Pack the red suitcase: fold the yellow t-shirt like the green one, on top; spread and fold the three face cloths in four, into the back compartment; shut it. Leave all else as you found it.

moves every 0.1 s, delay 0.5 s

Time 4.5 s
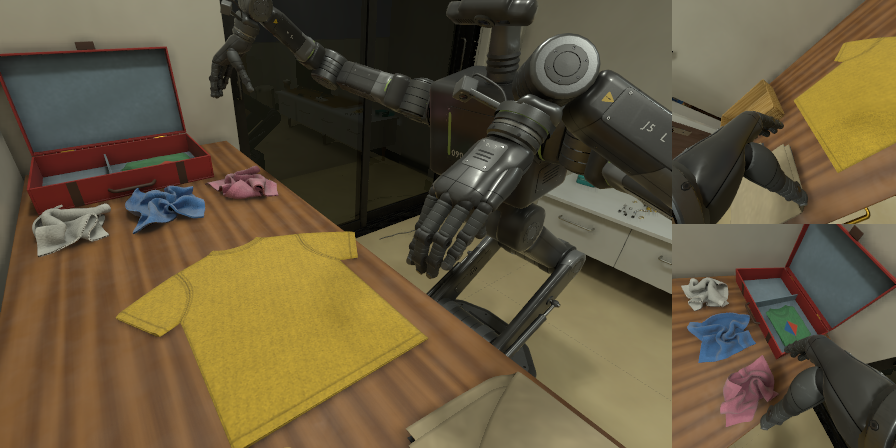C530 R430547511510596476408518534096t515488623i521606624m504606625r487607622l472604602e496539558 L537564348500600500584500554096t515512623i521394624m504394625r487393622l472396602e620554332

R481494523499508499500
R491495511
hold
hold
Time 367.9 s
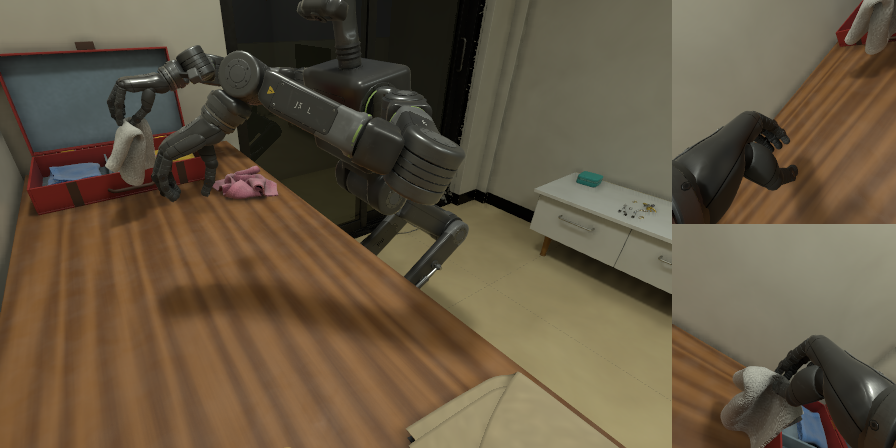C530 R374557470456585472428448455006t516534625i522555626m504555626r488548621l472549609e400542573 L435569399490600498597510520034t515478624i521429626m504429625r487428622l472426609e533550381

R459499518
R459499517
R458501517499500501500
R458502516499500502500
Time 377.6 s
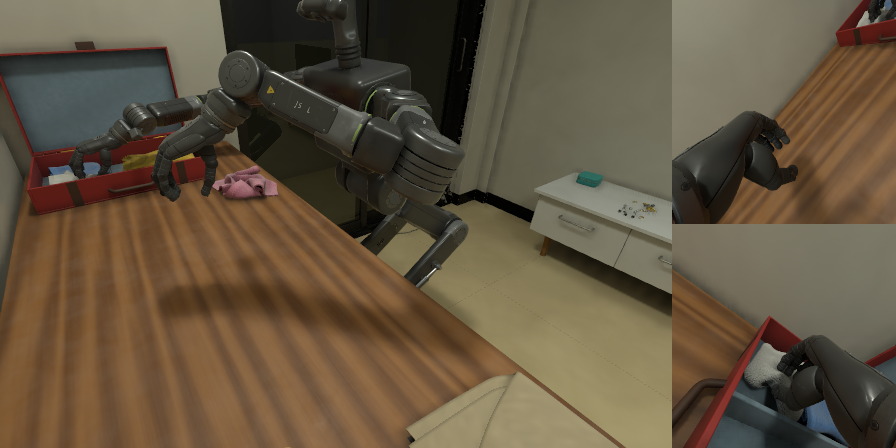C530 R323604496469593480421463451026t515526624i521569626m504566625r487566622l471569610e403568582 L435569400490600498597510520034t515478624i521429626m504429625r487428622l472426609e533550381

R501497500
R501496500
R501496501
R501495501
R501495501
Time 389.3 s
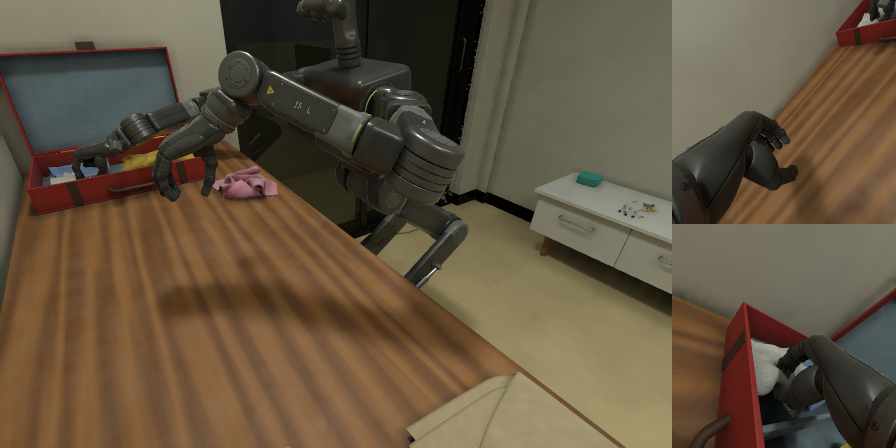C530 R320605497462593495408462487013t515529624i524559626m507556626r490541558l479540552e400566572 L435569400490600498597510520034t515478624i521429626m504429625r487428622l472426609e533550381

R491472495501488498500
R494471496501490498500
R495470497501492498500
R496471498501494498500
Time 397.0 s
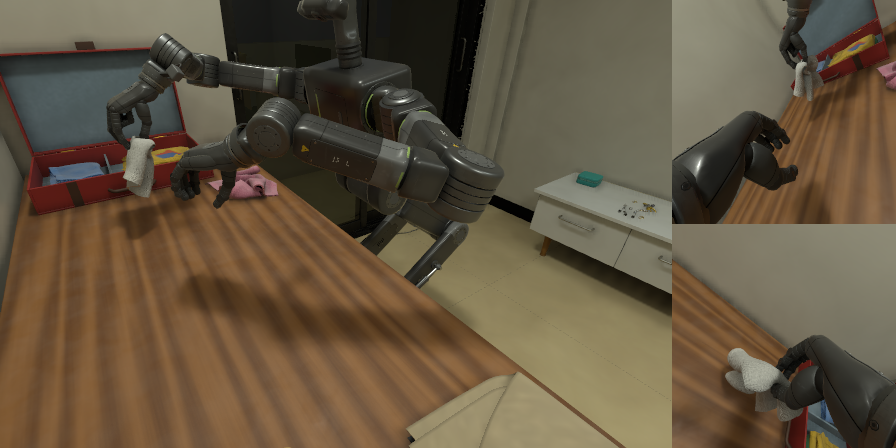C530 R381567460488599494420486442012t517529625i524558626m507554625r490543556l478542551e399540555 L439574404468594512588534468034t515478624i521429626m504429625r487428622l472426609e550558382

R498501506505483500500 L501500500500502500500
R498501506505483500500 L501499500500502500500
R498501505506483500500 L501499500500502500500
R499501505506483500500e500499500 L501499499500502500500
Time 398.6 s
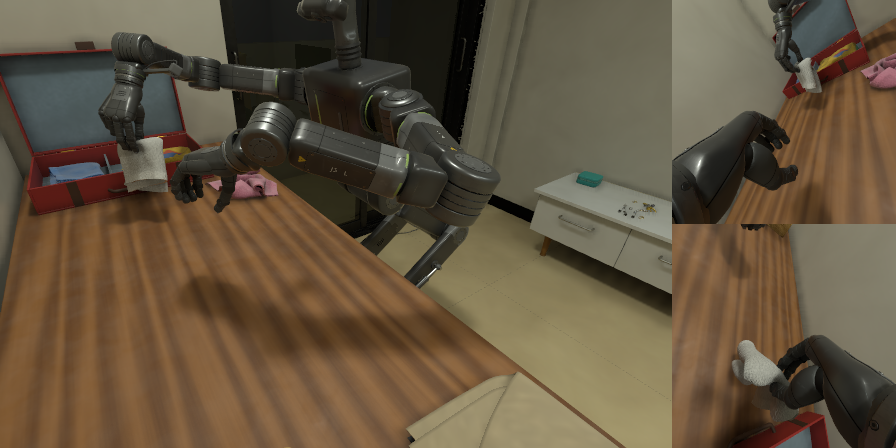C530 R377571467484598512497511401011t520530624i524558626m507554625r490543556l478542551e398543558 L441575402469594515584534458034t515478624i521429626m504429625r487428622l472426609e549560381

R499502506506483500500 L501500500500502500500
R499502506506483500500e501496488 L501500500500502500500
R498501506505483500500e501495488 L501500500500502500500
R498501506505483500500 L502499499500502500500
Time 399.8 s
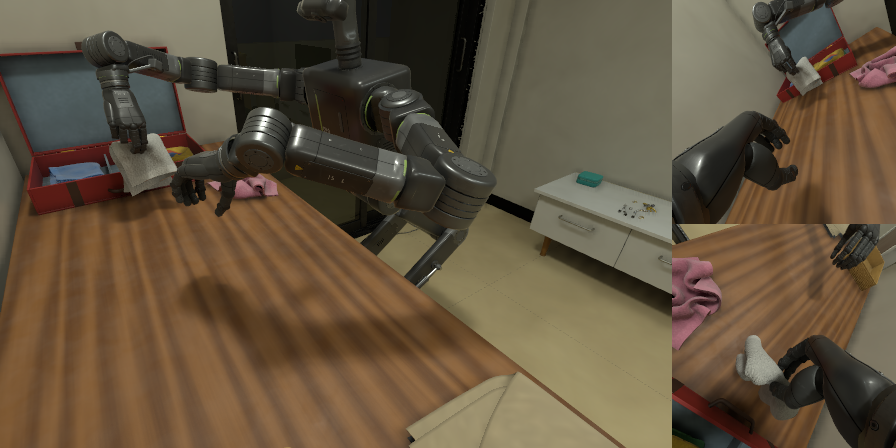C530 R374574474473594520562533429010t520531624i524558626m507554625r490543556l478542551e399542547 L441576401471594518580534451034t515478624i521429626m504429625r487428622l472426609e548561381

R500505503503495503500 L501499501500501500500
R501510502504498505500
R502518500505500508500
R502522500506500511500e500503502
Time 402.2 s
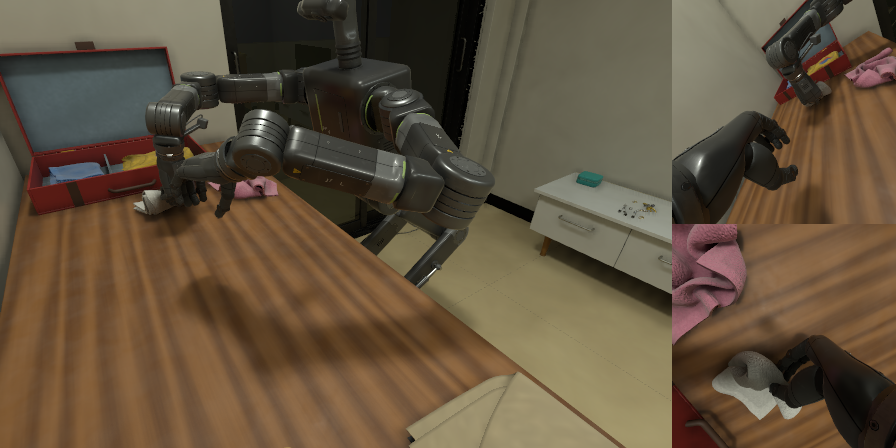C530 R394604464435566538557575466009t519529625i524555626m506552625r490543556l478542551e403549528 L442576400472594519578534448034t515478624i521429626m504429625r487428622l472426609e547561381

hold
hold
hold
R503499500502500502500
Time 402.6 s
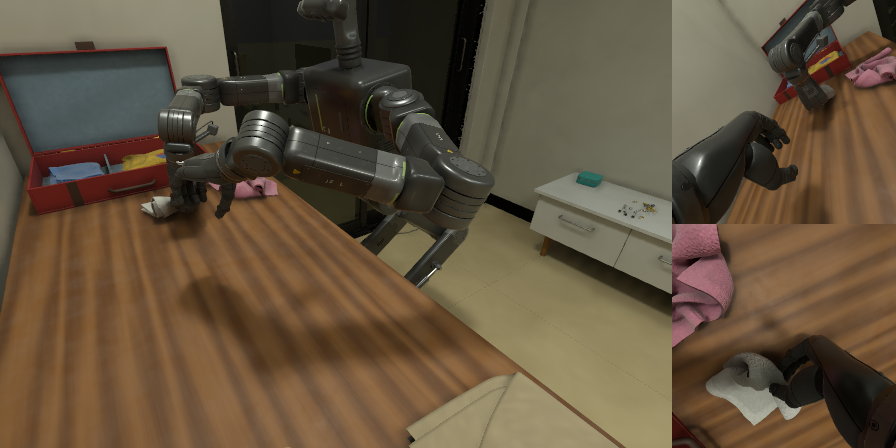C530 R400606460435566538557575466009t519529625i524555625m507552625r490543556l478542551e405551524 L442577400472594519578534448034t515478624i521429626m504429625r487428622l472426609e547561381

R506499498503500505500
R510499496505500508500
R511499495506500510500
R512499494506500510500
R511499494506499510500
R510499496505500508500
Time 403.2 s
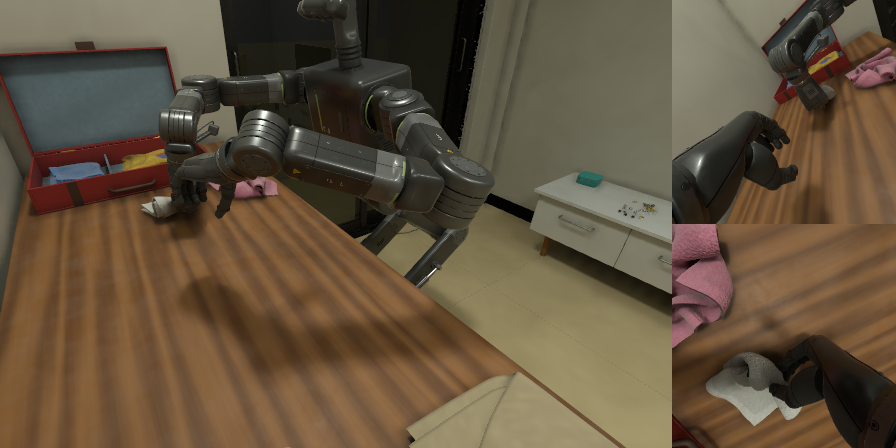C530 R401606460435566538556576467009t519529625i524554626m507551625r490543556l478542551e405551523 L442577400472594519578534448034t515478624i521429626m504429625r487428622l472426609e547561381

R507499498503500507500
hold
hold
hold
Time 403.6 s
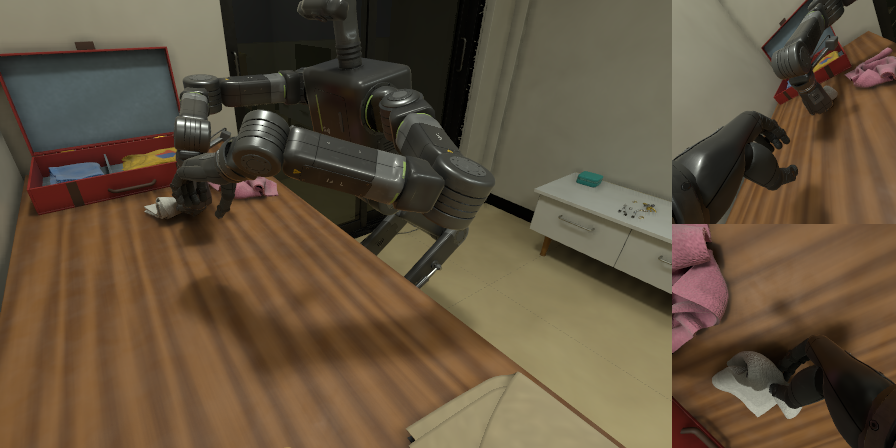C530 R404606459429556542548583472009t519529625i524554626m507551625r490543556l478542551e409550516 L442577400472594519578534448034t515478624i521429626m504429625r487428622l472426609e547561381

R501499501
Rt497516496i499495498m499496498
R502498500t497508497i500502499m499504500r500498502l500500502
R502497500t496497499i500514500m500516501r500498504l501499503
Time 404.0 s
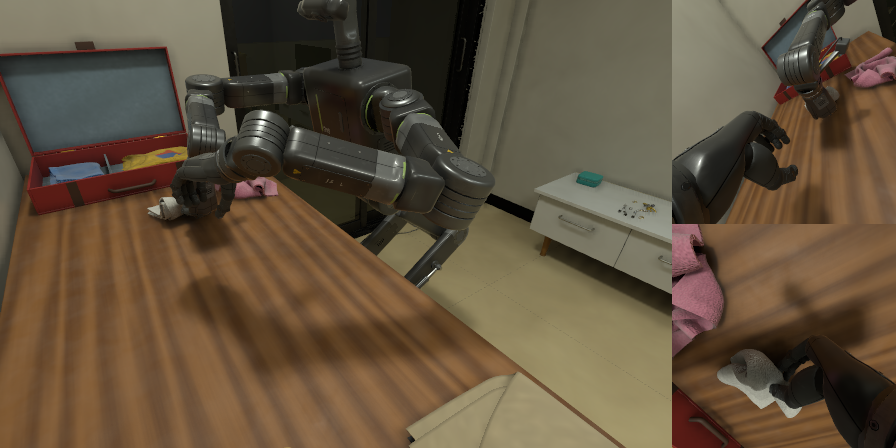C530 R407605457423545545539589477009t519529625i524554626m507551625r490543556l478542551e412550511 L442577400472594519578534448034t515478624i521429626m504429625r487428622l472426609e547561381

R503496499t496491499i500519500m500518500r500498509l500499506
R504496499t497489500i500518500m500520500r500499508l500498504
R506495498t499491500
R507494498t500496500i500503500m500505500l500500502
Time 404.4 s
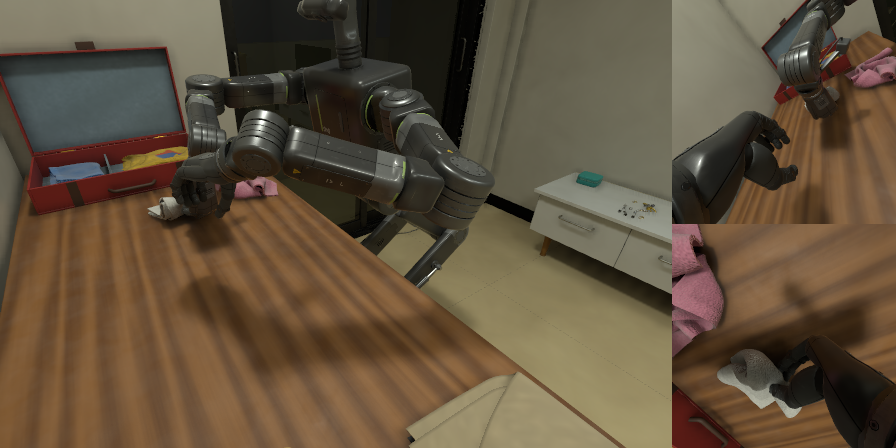C530 R407605457423545545539589477009t519529625i524554626m507551625r490543556l478542551e412550511 L442577400472594519578534448034t515478624i521429626m504429625r487428622l472426609e547561381

R508494497t500499500l501500502
R509494496i500498500
R511493495t500501500l500500502
R513492494l500500501
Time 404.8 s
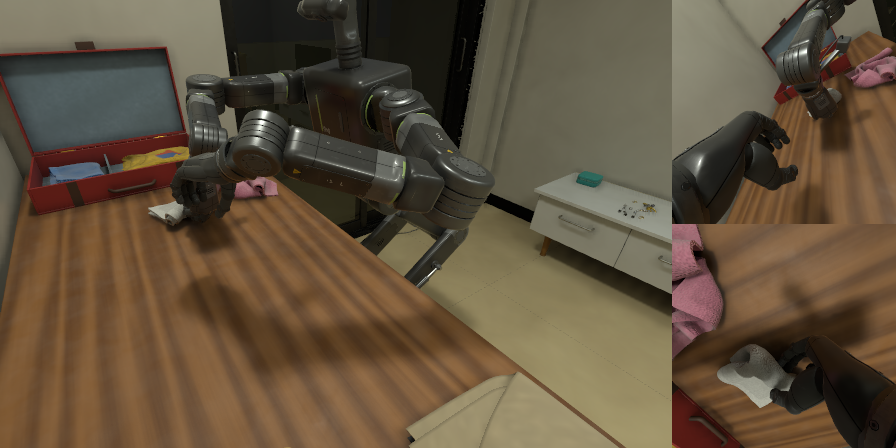C530 R408604456423545545539589477037t515521624i524574626m506572625r490541564l478540556e413549510 L442577400472594519578534448034t515478624i521429626m504429625r487428622l472426609e547561381

R514491494
R513489494l501499501
R511484495500500500500
R509483496500501499500
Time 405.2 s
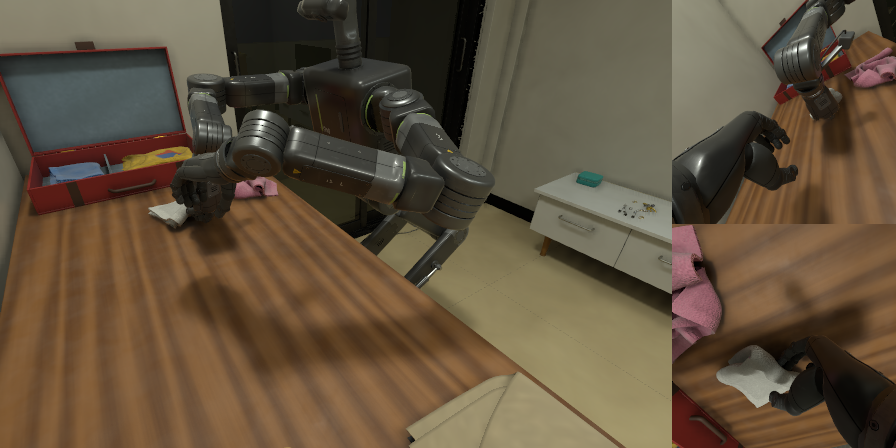C530 R411603454423545545539589477041t515519624i524575626m506575625r490541566l479540558e414548508 L442577400472594519578534448034t515478624i521429626m504429625r487428622l472426609e547561381

R504485498498503497500
R501489500496506495500
R497489501493510493500
R497488501492512491500e493493509
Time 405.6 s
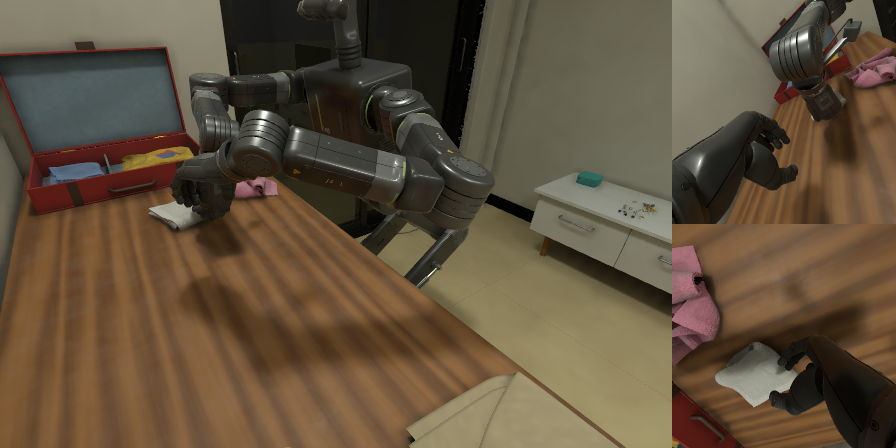C530 R417599451423545545539589477040t515519624i524574626m506575625r490541566l479539559e417547504 L442577400472594519578534448034t515478624i521429626m504429625r487428622l472426609e547561381

R496486502491513491500e492488512
R497486502491513491500e492488513
R497487502491513490500e492492513
R496489503491513490500
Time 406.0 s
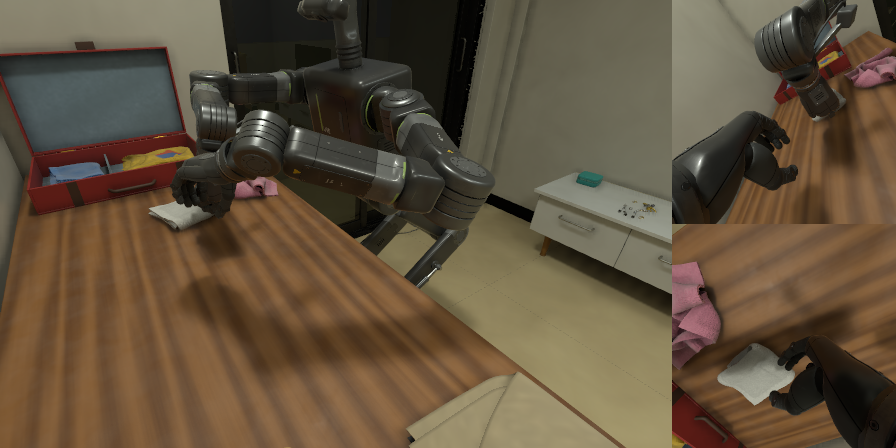C530 R418594450426549547541587473040t515519624i524574626m506575625r490541566l479539560e418545504 L442577400472594519578534448034t515478624i521429626m504429625r487428622l472426609e547561381

R495490503491513490500
R495492503491513492500
R496492503492514496500
R497492504492516499500
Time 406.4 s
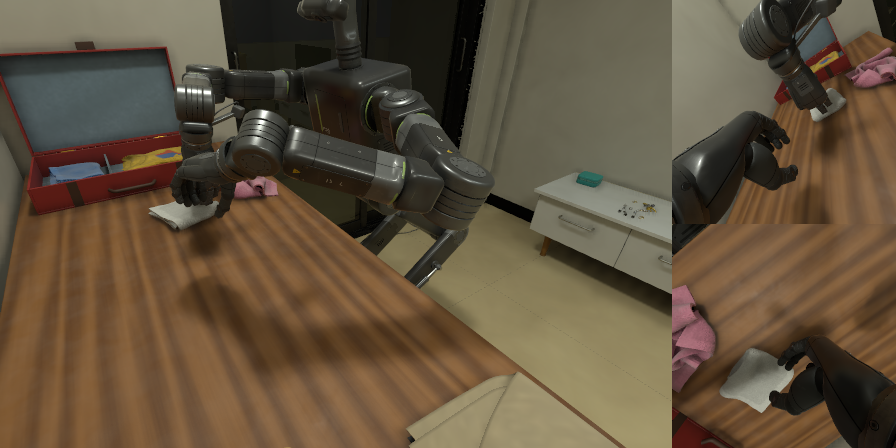C530 R417589450444564552545576454040t515519624i524574626m506575625r490541566l479539560e414542508 L442576400472594519578534448034t515478624i521429626m504429625r487428622l472426609e547561381

R497493505492516500500
R496493505491517500500
R495494505492516500500
R495494505492517500500
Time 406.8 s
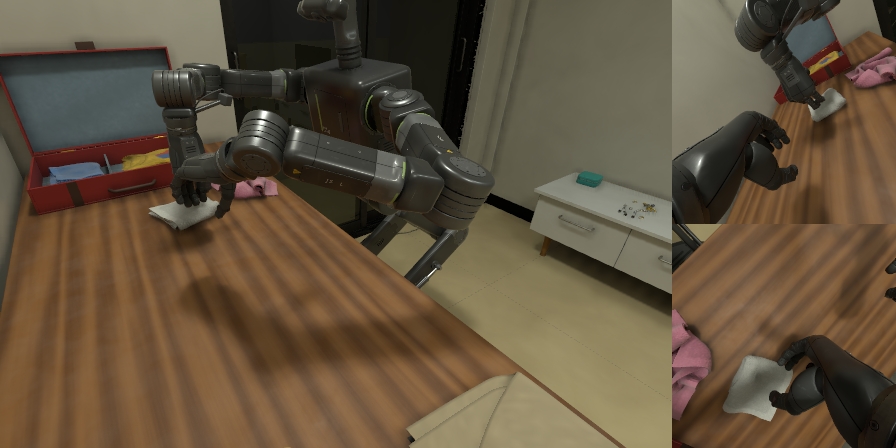C530 R416587451462577552544564437040t515519624i524574626m506575625r490541566l479539560e410541514 L442577400472594519578534448034t515478624i521429626m504429625r487428622l472426609e547561381

R495494506492516500500
R495493507492516501500
R494494507492516501500e493498519
R495494508492517500500
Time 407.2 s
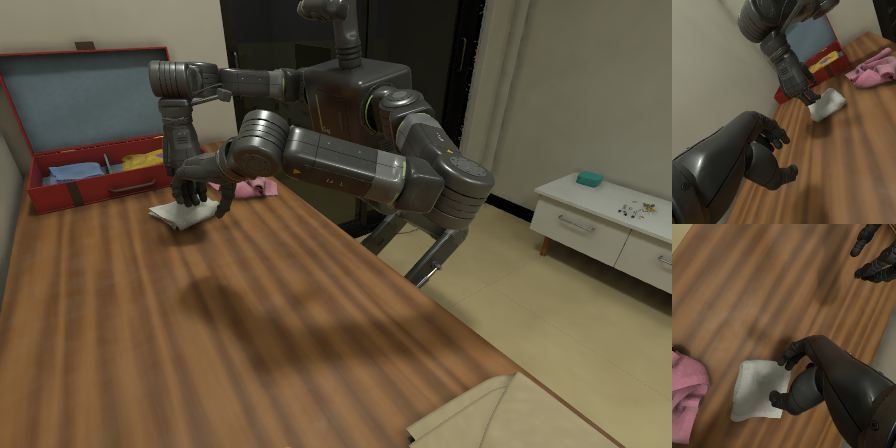C530 R415584452474583550528556422040t515519624i524574626m506575625r490541566l479539560e407541520 L442577400472594519578534448034t515478624i521429626m504429625r487428622l472426609e547561381

R494495508491517500500
R494494508491517500500e494506517
R494495508492516500500
R494496509492516500500
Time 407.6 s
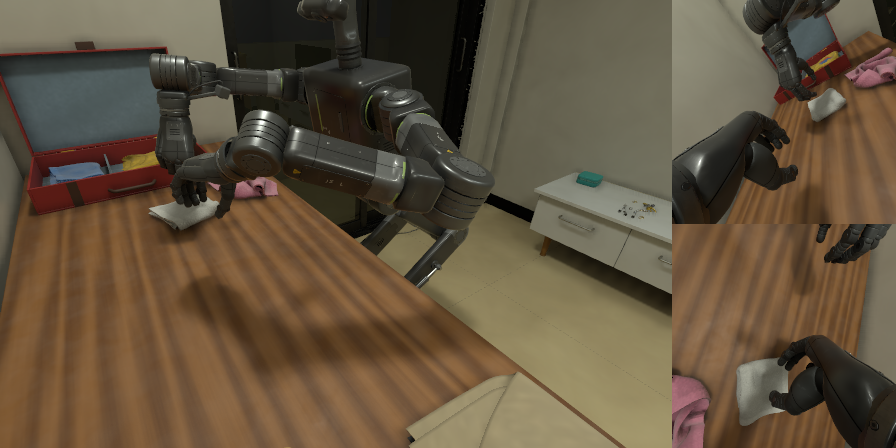C530 R413582454484588545510547412040t515519624i524574626m506575625r490541566l479539560e404541527 L442577400472594519578534448034t515478624i521429626m504429625r487428622l472426609e547561381

R493496510492516501500
R493496510492516501500
R493496510492516500500
R493497510492517500500
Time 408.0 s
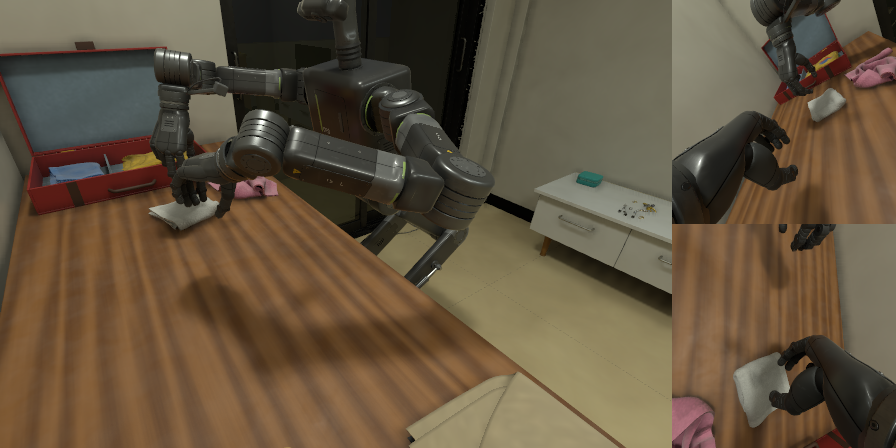C530 R411581456494593537488536408040t515519624i524574626m506575625r490541566l479539560e401542535 L442576400472594519578534448034t515478624i521429626m504429625r487428622l472426609e547561381

R493497511492517500500
R493497511492516501500
R493498512492516500500
R493498511492515500500
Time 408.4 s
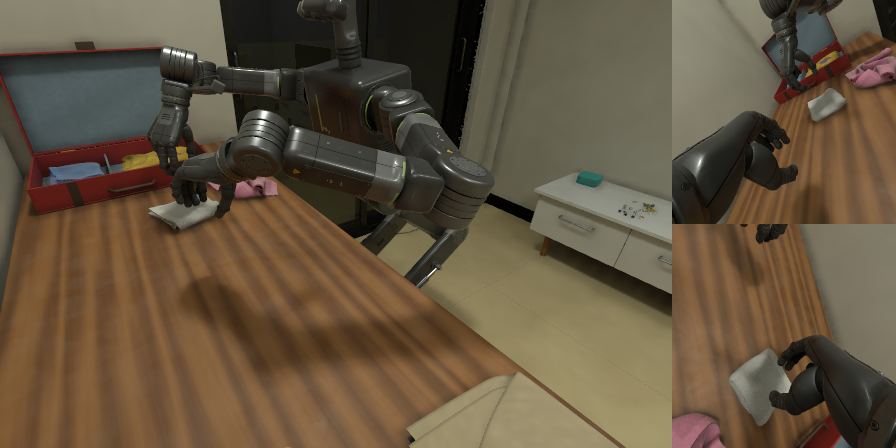C530 R409580459500596528468526409040t515519624i524574626m506575625r490541566l479539560e399543542 L442577400472594519578534448034t515478624i521429626m504429625r487428622l472426609e547561381

R494498509494512500500e499500515
R496499507496508500500
R498499504
hold
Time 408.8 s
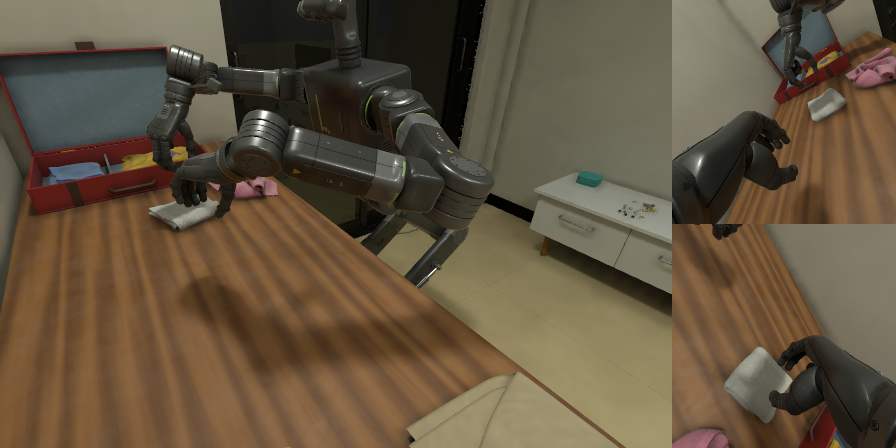C530 R406579462505599516448516416040t515519624i524574626m506575625r490541566l479539560e398544549 L442577400472594519578534448034t515478624i521429626m504429625r487428622l472426609e547561381

R500499501500500501500
hold
hold
hold
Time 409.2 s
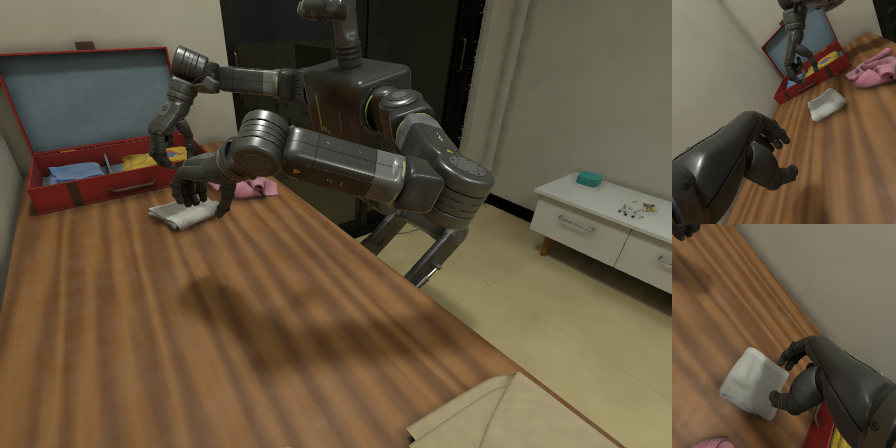C530 R404579465507599508436510424040t515519624i524574626m506575625r490541566l479539560e398545555 L442577400472594519578534448034t515478624i521429626m504429625r487428622l472426609e547561381

Rt500498500i500503500
Rt500491501i499512501m500507501r500497507l500500502
Rt500479501i498523501m499518502r499504532l501498517
Rt500475500i498524500m498527501r497533553l498515542
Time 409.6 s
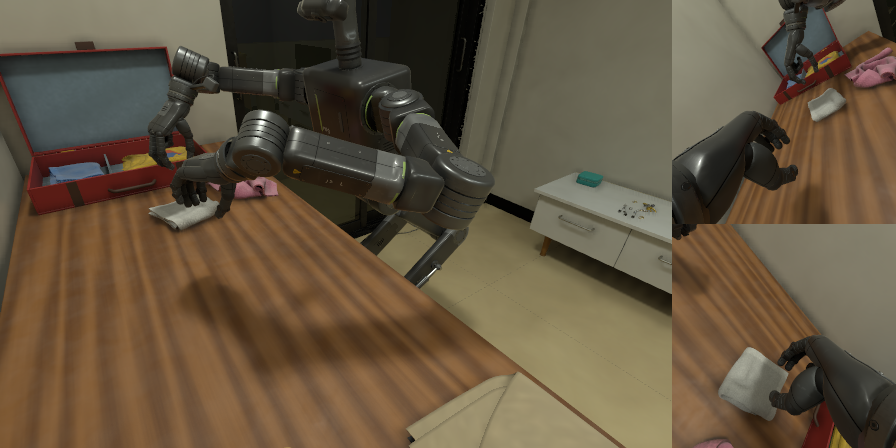C530 R404579465506600508435510424040t515519624i524574626m506575625r490541566l479539560e398545556 L442577400472594519578534448034t515478624i521429626m504429625r487428622l472426609e547561381

Rt500477497i498520497m498523499r495556549l494549545
Rt500487497m498515498r495560526l492563527
Rr501534505l493549504
Rr502518497l499522494
Rr502508498l500509495
Rm500501500
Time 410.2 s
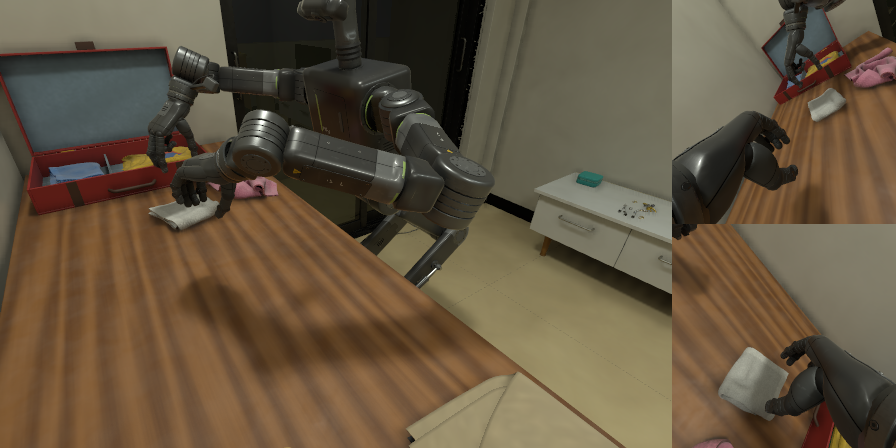C530 R404579465506600508435510424077t515501626i522596627m506591627r489543597l480537578e398545556 L442577400472594519578534448034t515478624i521429626m504429625r487428622l472426609e547561381

hold
R501499501500501500500t500509502i500497501m500497500r500497500l500496502
R503499499500504500500t500514502i500491501m500491500r500491500l500491504 L502498499500499500500
R504499496499508501500t500516501i500489500m500488500r500489500l500489505 L505497496499497500500
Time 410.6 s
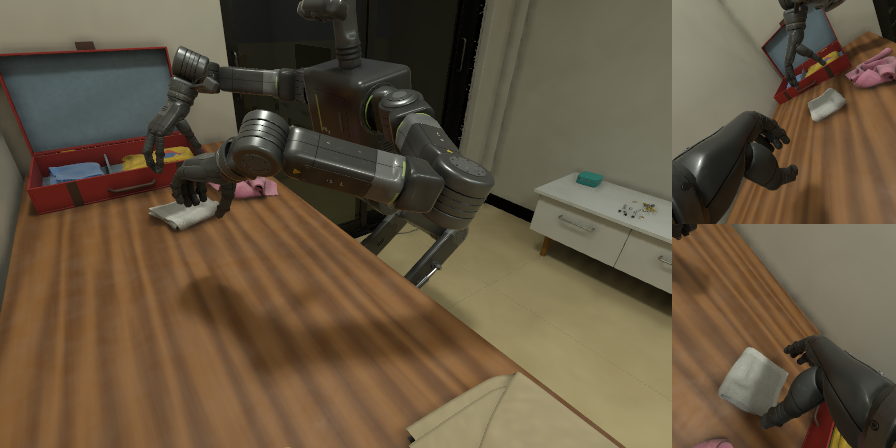C530 R404579465506600508435510424096t515489623i521604625m504606625r487600623l471599605e398545556 L442577400472594519578534448034t515478624i521429626m504429625r487428622l472426609e547561381

R506499493499513503500t500512500m500488500r500489500l500488503 L508496492499496499500
R507499491499516504500t500510500i500496498m500488500r500489500l500495501 L510496490499495499500
R508500491500518504500t500505500i500494499m500488500r500489500l500497500 L510496489500494498500
R508502491500518503500t500506500i500489500m500494500r500490500l500499499 L510497489500494498500
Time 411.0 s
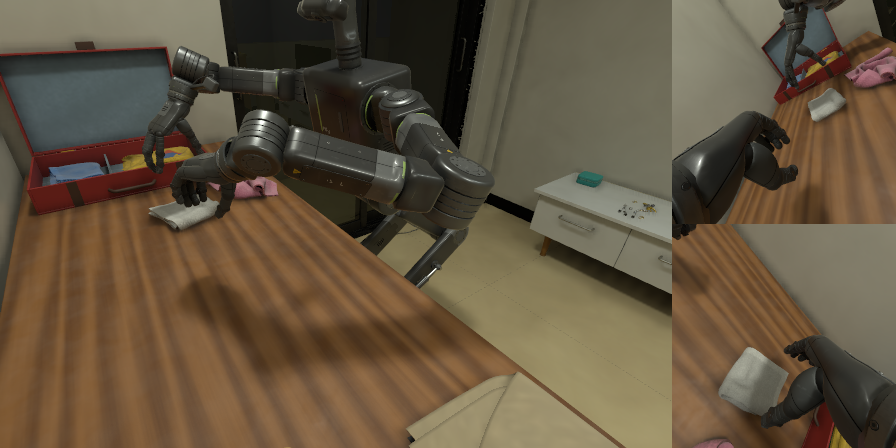C530 R404579465506600508435510425096t515492624i521603625m504605625r487604622l473598606e398545556 L442577400472594519578534448034t515478624i521429626m504429625r487428622l472426609e547561381

R507502492500518503500t500505500i500497500m500501500r500497500l500501500 L510496490499494498500
R507502493499517504500t500501500i500499500m500498500r500499500l500499500 L510496490499494499500
R507503494499517504500t500499500i500499500m500499500r500498500e506493477 L510495490499494499500
R507503493499517504500t500502500i500495500m500497500e508487476 L510496490500494499500
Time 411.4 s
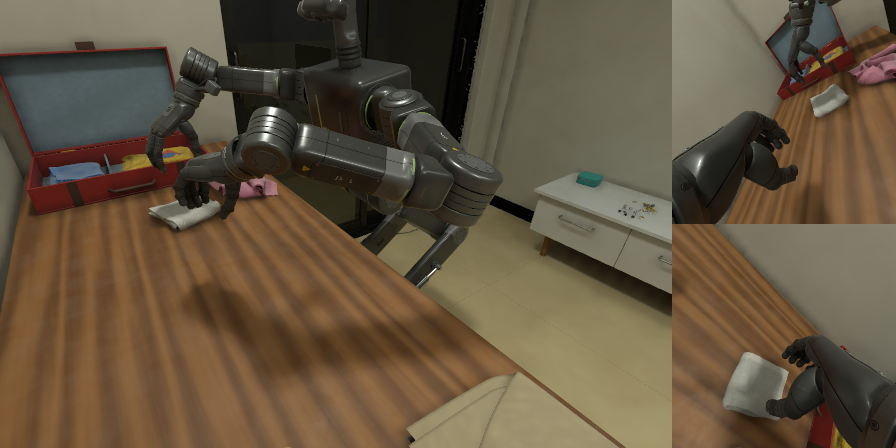C530 R406579462504600506422507438067t515508625i521592625m504589625r487590622l473585610e398543550 L445576397472594517581533452034t515478624i521429626m504429625r487428622l472426609e550560382

R505504493500518503500t500501500i500498500m500498500e510482476 L510495490499495498500
R505505494500518503500t500502500m500499500e511482476 L510496490499495498500
R505505495499517504500t500506500i500497500m500497500e512483477 L509495490499495499500
R505506496499517504500t500499500i500499500m500498500e513483477 L510496490500494499500
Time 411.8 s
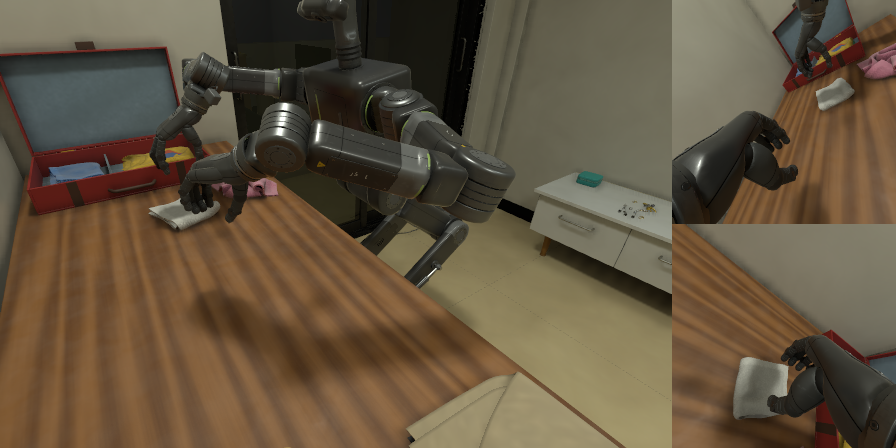C530 R409580458500600505409502458058t515512625i521586625m504585625r487584622l473585610e400542540 L449575392472595514586531459034t515478624i521429626m504429625r487428622l472426609e554558382

R505506496500517504500i500499500e514484477 L510495490500494499500
R504508496500518503500t500497500e515488475 L510496489499494498500
R504508496499517503500e515489477 L509496490499494498500
R503509497499517503500e515491478 L509496490499494498500
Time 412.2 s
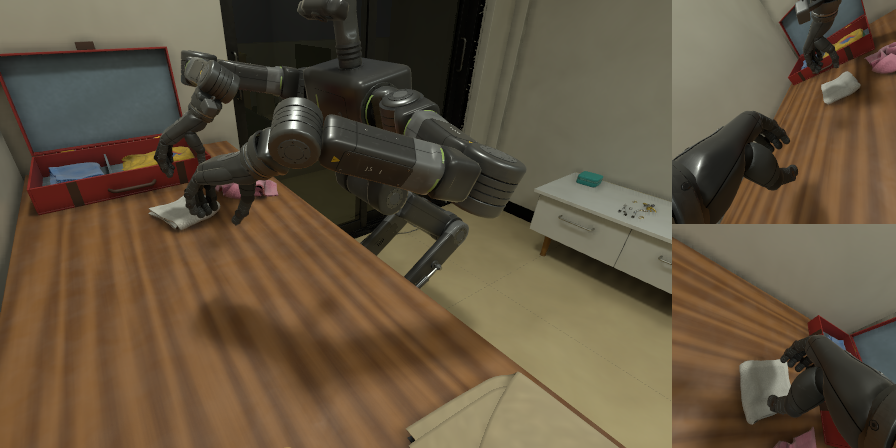C530 R410582455498600505402499478055t515513625i521583625m504583625r487582622l473584609e403536531 L452574388474596511589529464034t515478624i521429626m504429625r487428622l472426609e558557383

R503510498499517504500e517492476 L510496490499494498500
R503511498500518504500e517494477 L510496490499495499500
R503511499499518503500e514502478 L510496489500495499500
R502513499499517503500 L510496490500494499500
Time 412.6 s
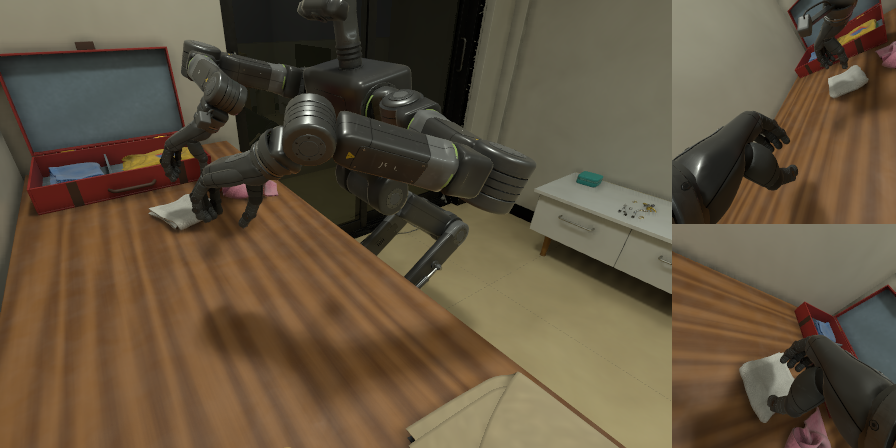C530 R412586453493600505400493505054t515513625i521581625m504581625r487582622l473584609e409530522 L456573382475596509592527473034t515478624i521429626m504429625r487428622l472426609e562556384

R501513500499517503500e505520484 L509495490499494498500
R501516500500516503500e504528483 L510495490499494498500
R501521501500512503500e502531486 L509495490499495498500
R501526501500508502500e501528491 L510495490499495499500
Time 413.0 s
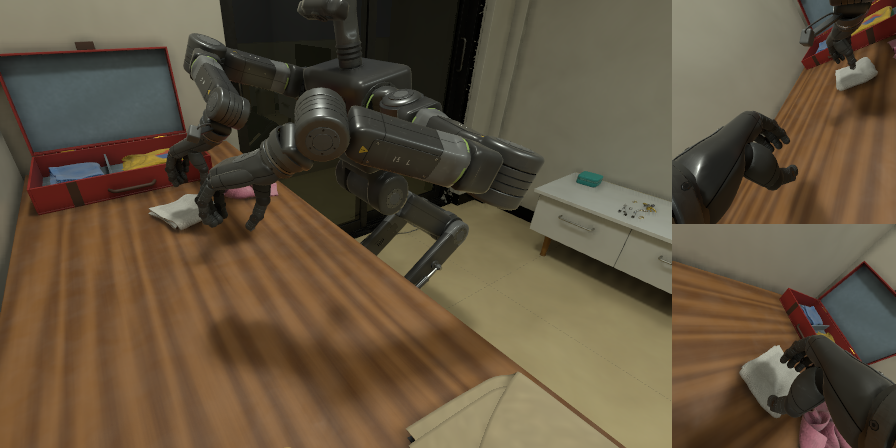C530 R413590451489599507405488529054t515513625i521581625m504581625r487582622l473584609e415526514 L460572378476597506595525480034t515478624i521429626m504429625r487428622l472426609e565554385

R501531502e500527493 L510496490499494499500
R500531501e499528496 L510496490499494499500
R500526501e499526498 L507497493500496499500
R500517501 L505497495500497499500
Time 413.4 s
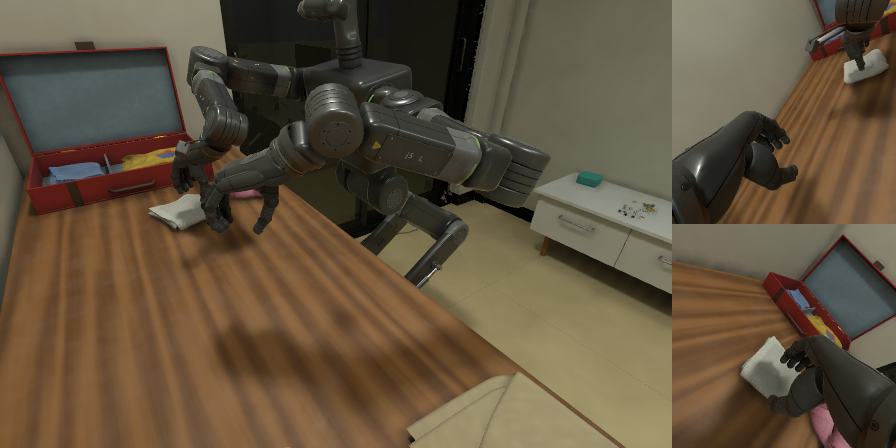C530 R413596451487599509415485550054t515513625i521581625m504581625r487582622l473584609e417533507 L464570373478597504597522487034t515478624i521429626m504429625r487428622l472426609e568553386

R500509501
hold
hold
hold
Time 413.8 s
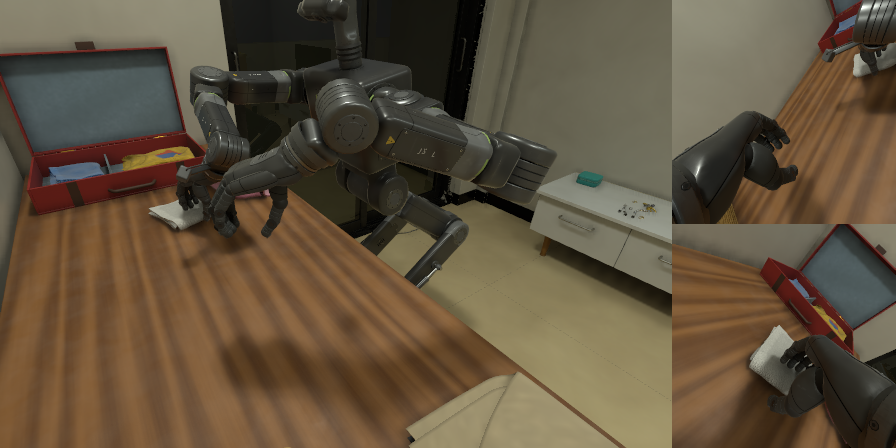C530 R414608451486599509417484554054t515513625i521581625m504581625r487582622l473584609e417544504 L468569368479598501598521494034t515478624i521429626m504429625r487428622l472426609e570553387

hold
R500500502500500501500t500503500i500497500m500497500r500497500l500498500
R499500503501500502500t500505500i500495500m500495500r500495500l500496500
R498500503501500502500i500495500m500495500r500495500
R498500503501500502500t500505500i500495500m500495500r500495500l500497500
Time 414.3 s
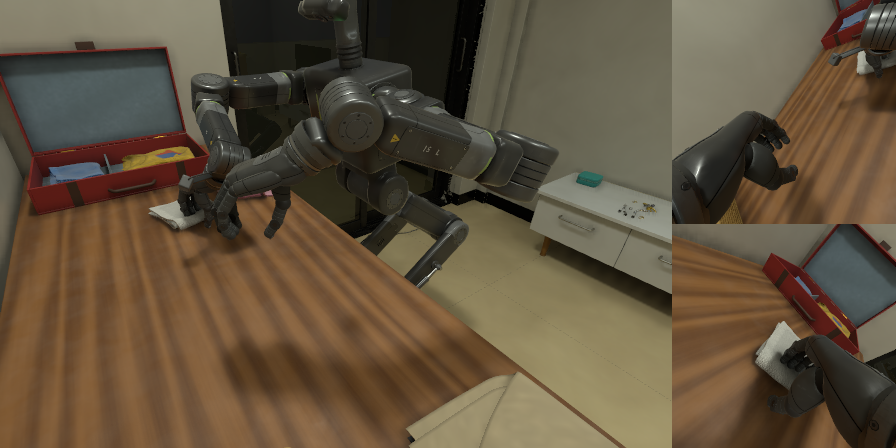C530 R414612451486599509417483554053t515513625i521581625m504581625r487582622l473584609e417549504 L469569367480598501598520496034t515478624i521429626m504429625r487428622l472426609e571552387

R499500502501500502500t500505500i500495500m500495500r500495500l500496500
R499500502502500502500i500495500m500495500r500494500e504496495
R499500502502500503500t500504500i500495500m500495500r500494500l500496500e505495494
R499500502502500503500t500505500i500495500m500495500r500494500l500496500e505495495
R499500503502500504500t500505500i500495500m500495500r500494500e506496494
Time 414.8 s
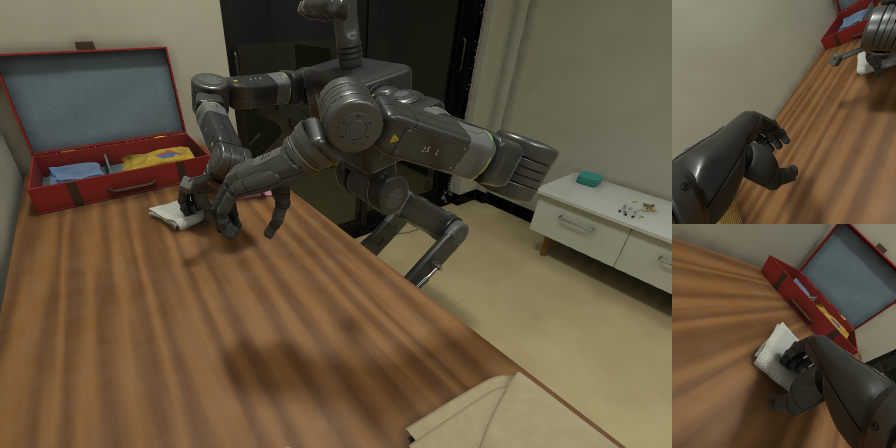C530 R413612451484598510418481554047t515516625i521578625m504578625r487578622l473580609e417549504 L469569367480598501598520496034t515478624i521429626m504429625r487428622l472426609e571552387

R499500503503500504500t500505500i500494500m500495500r500494500l500496500
R499501502504500505500t500505500i500494500m500495500r500494500l500496500e510495490
R500501502505500507500t500505500i500494500m500495500r500494499l500496500e513494488
R500501502506500509500t500505500i500494500m500495500r500494499l500495500e518492484
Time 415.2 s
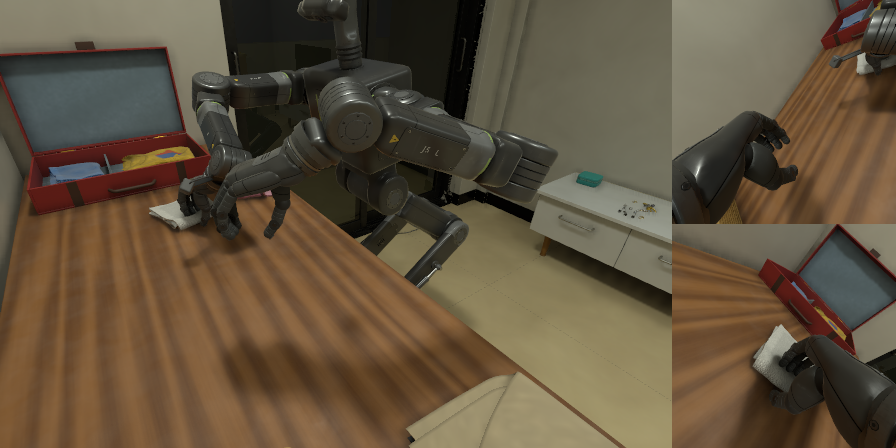C530 R412612452481597512418478553038t515520625i521574625m504573625r487573622l473577609e418548503 L469569367480598501598520496034t515478624i521429626m504429625r487428622l472426609e571553387

R500501502507500511500t500505500i500493500m500495500r500494500l500495500e521494482
R499501502508500512500t500504500i500493500m500494500r500495500l500495500e524495480
R500501502508500512500t499505500i500493500m500494500r500495500l500494500e526496480
R500501501505500508500t499505500i500492499m500494500r500494500l500494500
